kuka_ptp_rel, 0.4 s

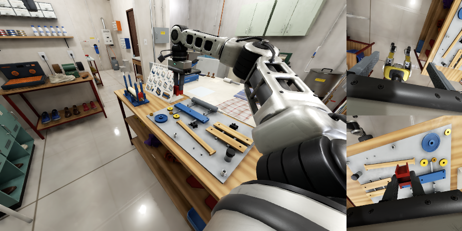R joints 116 52 -106 61 101 -102 -80, 511 -429 287, 0 0 -100, 100 -5 0, 27. L joints 149 -5 -124 40 -25 115 -138, 403 15 532, 0 0 -100, 0 -100 0, 110. Torso joints 458. Base. Head -40 34. Camera 107 -57 490, 63 -53 -56, -64 -77 0

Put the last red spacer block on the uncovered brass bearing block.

R: PTP_REL {A1 0.04, A2 0.06, A3 0.01, A4 0.11, A5 -0.01, A6 -0.01, A7 0.05}
R: GRIP(24.9)
L: PTP_REL {A1 0.07, A2 0.04, A3 0.02, A4 0.11, A5 0.02, A6 -0.03, A7 0.05}
SET_base({forward 90.7, left 0.0, turn_left 0.00})
